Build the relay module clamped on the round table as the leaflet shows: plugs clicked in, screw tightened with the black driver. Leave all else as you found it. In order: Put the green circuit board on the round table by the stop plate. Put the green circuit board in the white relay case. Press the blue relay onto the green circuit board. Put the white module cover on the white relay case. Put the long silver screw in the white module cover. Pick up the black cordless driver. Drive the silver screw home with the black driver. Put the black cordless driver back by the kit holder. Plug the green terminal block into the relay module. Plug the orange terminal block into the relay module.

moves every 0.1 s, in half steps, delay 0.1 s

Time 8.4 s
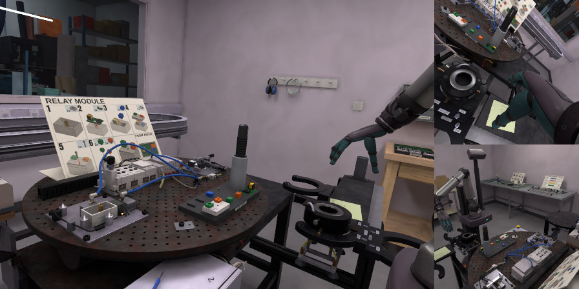C512 R610545440500600500417500555096t515488623i521606624m504606625r487607622l472604602e612455352

hold
B502504504
B508514513
B516527524
B523539534
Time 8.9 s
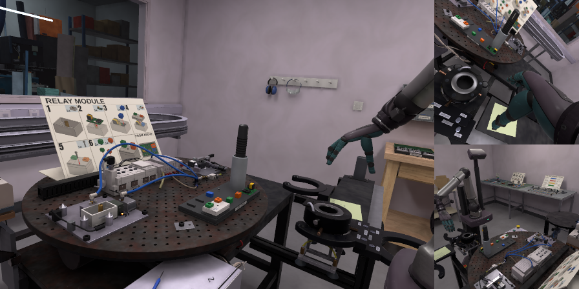C512 R605545438500600500415500553096t515488623i521606624m504606625r487607622l472604602e609455351

R492498497 B528547541
B529549544
B527547542
B523541536
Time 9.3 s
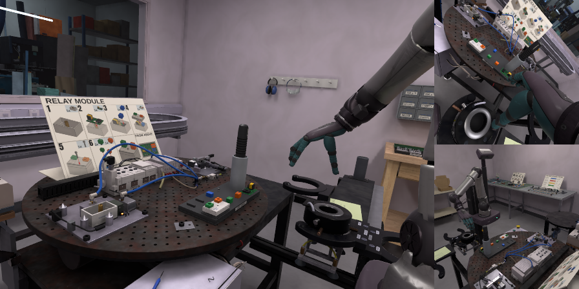C512 R570545424500600500409500542096t515488623i521606624m504606625r487607622l472604602e587455339

B517531527
B510517516
hold
hold
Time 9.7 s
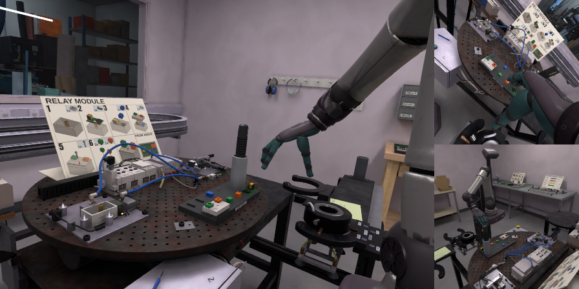C512 R551545414500600500407500536096t515488623i521606624m504606625r487607622l472604602e573455329

hold
hold
hold
hold
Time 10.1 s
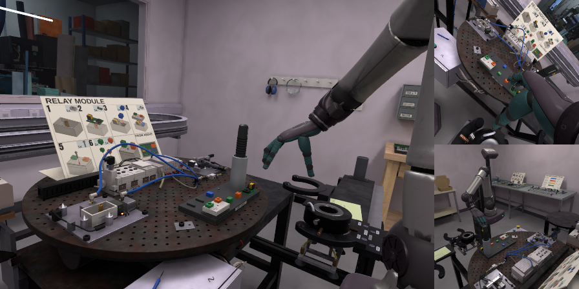C512 R553545415500600500407500536096t515488623i521606624m504606625r487607622l472604602e573455330

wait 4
Rm500499500
Ri498500500m500485500r500492501l500499501
Ri496500500m500453485r500462496l502480507
Ri495500500m501445465r502437471l505448498
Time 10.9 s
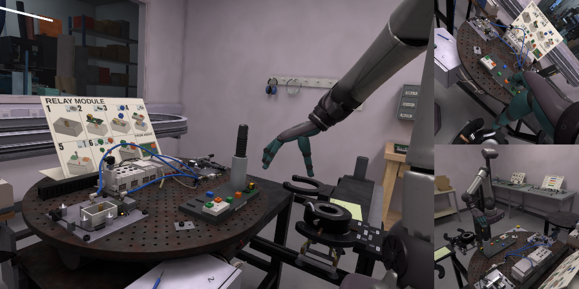C512 R553545415500600500407500536096t515488623i521606624m504602625r488605622l472604602e573455330

Rm502459453r502448450l507438471
Ri498500500m502483465r502475452l505460452
Rr501496474l502487464
Rl500501483
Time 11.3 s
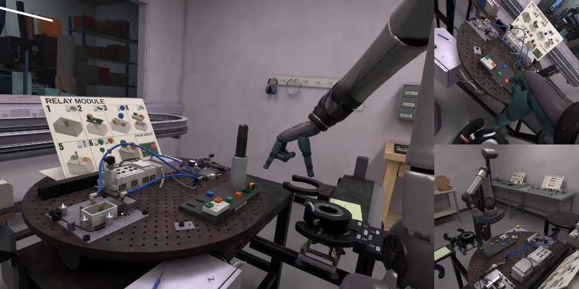C512 R553545415500600500407500536071t515488623i516604624m506544579r489540575l479538577e573455330

hold
R500500500500502500500t500511501i500489501r500500499l500501497
R499500503500506500500
R498502507501514502500t500514501i500486501
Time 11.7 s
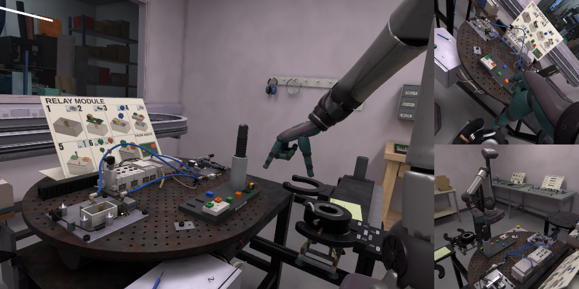C512 R553545415500600500407500536067t515490624i515602625m506543575r490540567l478539560e573455330

R499502513500524504500t500512500i500487500
R499504520500534504500t500513500i500487500
R498504524500540504500t500512500i500488500
R498506524500544504500t500512500i500488500
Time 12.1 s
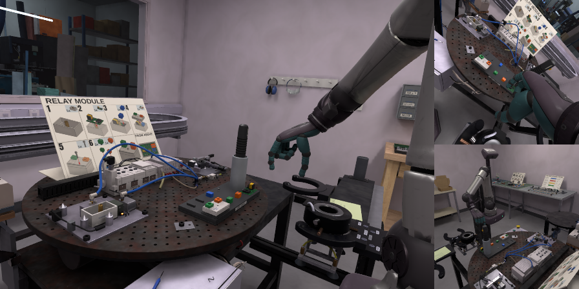C512 R552546417498600500412499548041t515508624i515584625m506543575r490540567l478539560e573455329

R498506524500544504500t500510500i500488500
R497504525500546504500t500509500i500490500
R497504525500546506500t500509500i500495500
R497506525500546506500t500500499r500500499
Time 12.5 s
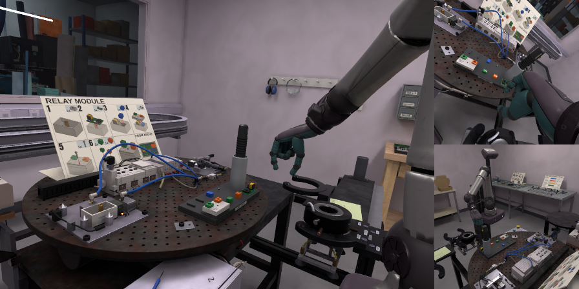C512 R552547421495600500428497569020t515521625i516569625m506543575r490540567l478539560e572455328

R497506525502544506500t500504499i500493499m500500498r500500498l501500498
R497506525501544504500t500501500i500498500m500501500r500501500l501500500
R497506525500544504500t500506500i500496499m500500498r500501499l501500499
R497506525500546504500t500502500i500503500m500500501r500500501l500500501
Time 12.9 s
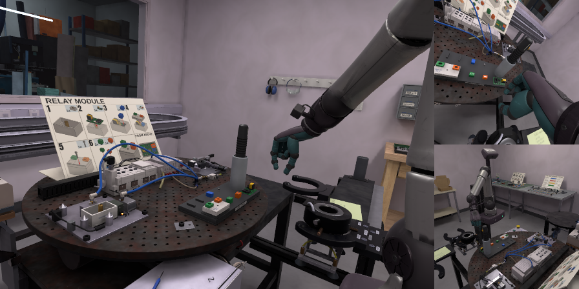C512 R551548426492600501450495586013t515525624i516564625m506543573r490540565l479539559e571455327

R497506525500546504500t500501500
R497506525500544504500
R497504525500544504500
R497504525500546504500
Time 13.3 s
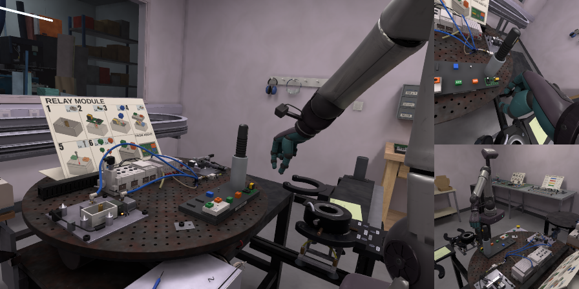C512 R550549430490599503475495597012t515528624i516566625m506543574r490540566l479539560e570455327

R497506525500546504500
R495506526500546506500
R495506526500546506500
R497506525500546506500
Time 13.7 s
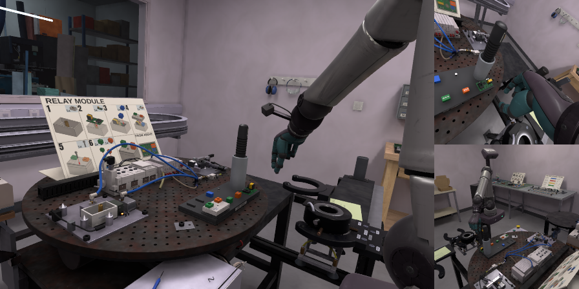C512 R549550435488599505502495600012t515528624i516566625m506543574r490540566l479539560e566455329

R497504525500546504500
R495506527501546504500
R492512531501544504500
R482522537501540504500
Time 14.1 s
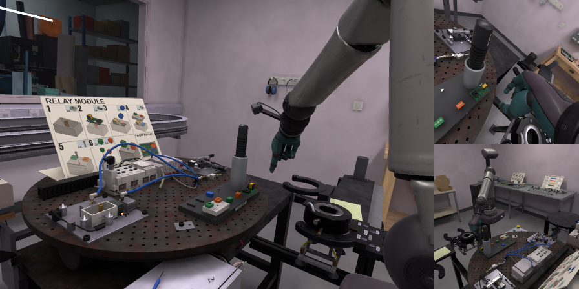C512 R549551440487599509529496595012t515528624i516566625m506543574r490540566l479539560e556457332

R468536546500534504500
R457548550499526503500
R453554552501518502500
R459548543
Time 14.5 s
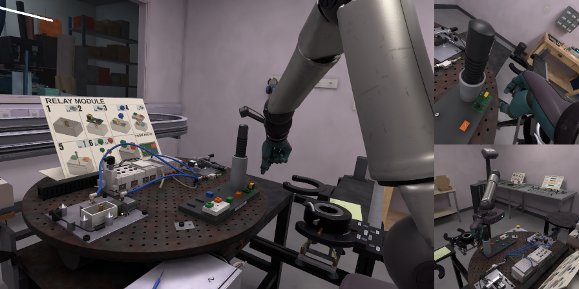C512 R544557447487599511549497587012t515528624i516566625m506543574r490540566l479539560e542463340

R467538532
R479524519
hold
hold
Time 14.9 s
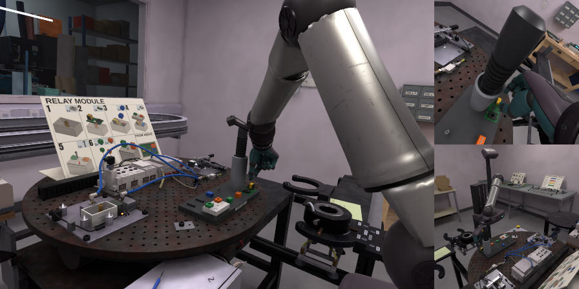C512 R537564454487598512553496585012t515528624i516566625m506543574r490540566l479539560e534469347

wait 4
R504498499
hold
hold
hold
R501498497
hold
hold
R503508497
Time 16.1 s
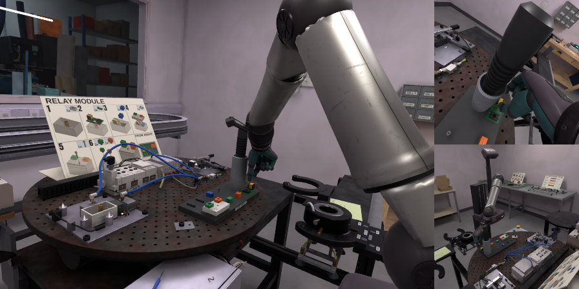C512 R537565454487598512553496585012t515528624i516566625m506543574r490540566l479539560e533469347

R505518496
R505526496
R504530499
R504528499
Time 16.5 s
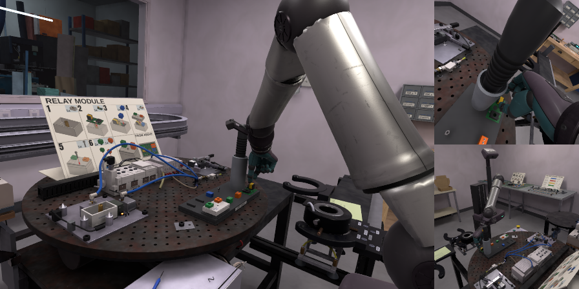C512 R537567454487598512553496585012t515528624i516566625m506543574r490540566l479539560e533470348

R502524499
R502514499
hold
hold
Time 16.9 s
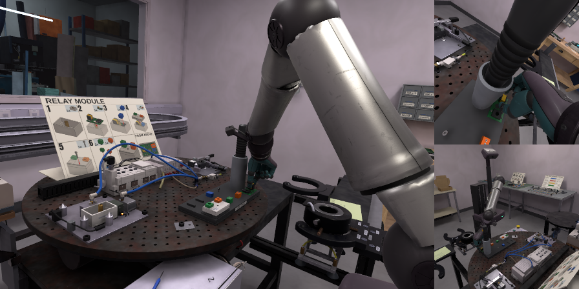C512 R537572454487598512553496585012t515528624i516566625m506543574r490540566l479539560e531472350

hold
Rt500504500i500497500
hold
Rt500504500i500497500
Rt500503500i500497500
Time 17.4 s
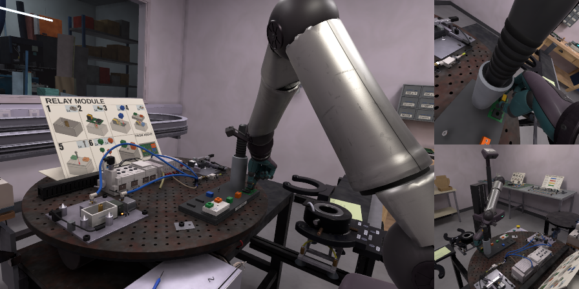C512 R537572454487598512553496585009t515530624i516565625m506543574r490540566l479539560e531472350

Rt500503500i500497500
Rt500503500i500496500
Rt500499500i500498500
Rt500503499i500497499m500500499r500500499l500500499
Rt500505498i500496498m500500497r500500497l500500497
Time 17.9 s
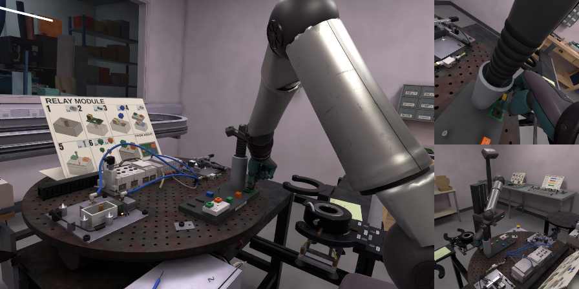C512 R537572454487598512553496585005t515533624i516562626m506543574r490540566l479539560e531472350

Rt500507499i500495499
Rt500506499m500500497r500500497l501500497
Rm500500497r500500497l501501498
Rm500500497l501501498
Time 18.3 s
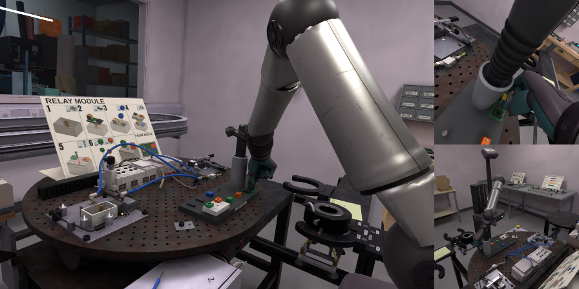C512 R537572454487598512553496585003t515534624i515561625m507543571r490540563l479539557e531472350

Ri501495498m500500497r500501498l500501498
R503498497t501507498i501493498m500500497r500501498
R503488497t501510497i502490497m500500497r500501498l500501498
R506474498t501511497m500500497r500501498
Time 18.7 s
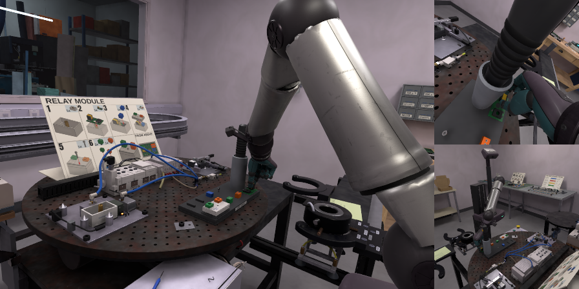C512 R537572454487598512553496585003t515534624i516561625m507544567r490541560l479541554e531472350

R511452496t501512496i502489496r500501498l500501498
R514436492498498501500m500501498r500501498e542468476
R503436473498486501500e554458462
R489448453500474500500e563454453
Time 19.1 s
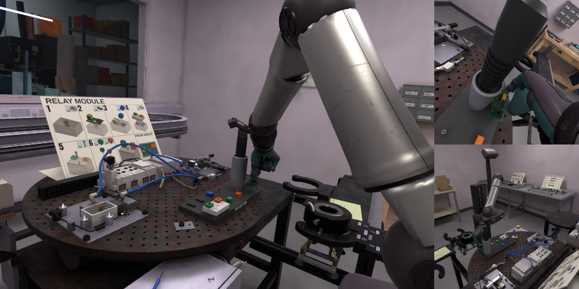C512 R539564453487598512552497585003t515535624i516561625m507544564r490542557l478542552e534469347

R473468435500462500500t501511497m500501499r499501499l500500499e565456446
R466480427500456500500
R462488427500454500500
R460490428500454500500
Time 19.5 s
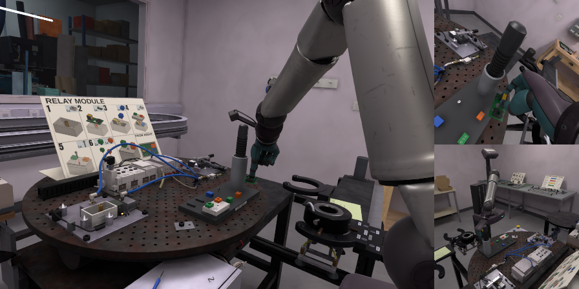C512 R534558442485598509532496595004t515534624i516560625m507545563r490543556l478542551e545461338

R456492435500454500500
R455494442498454501500
R450498453498454501500
R448500460498454501500
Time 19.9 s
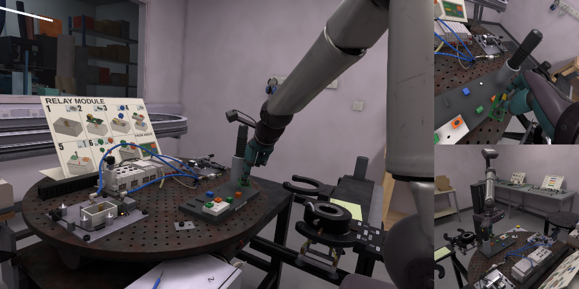C512 R526557431483599504504497600004t515534624i516560625m507546563r490543556l478542551e556457332

R444502466501454502500
R442504471501456502500
R441504473501456502500
R440504476498454501500
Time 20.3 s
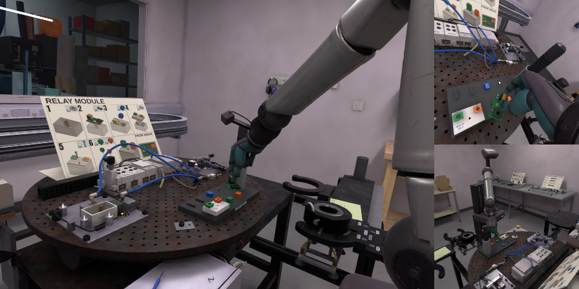C512 R516558425483598499477497597004t515534624i516560625m507546563r490543556l478542551e563456334

R441504475498454501500
R441504475500454500500
R441504475501454502500
R440504476501454502500
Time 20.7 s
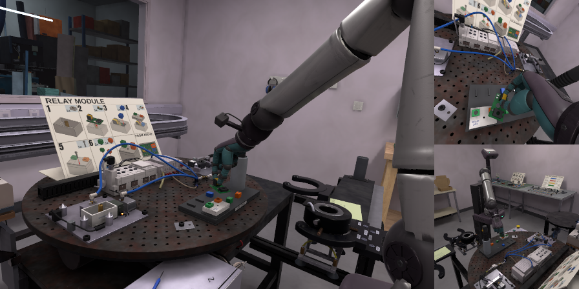C512 R506559421484599494451497587004t515534624i516560625m507546563r490543556l478542551e567457339

R441504475499454503500
R441502475501454502500
R441502475501454502500
R439502474500454500500
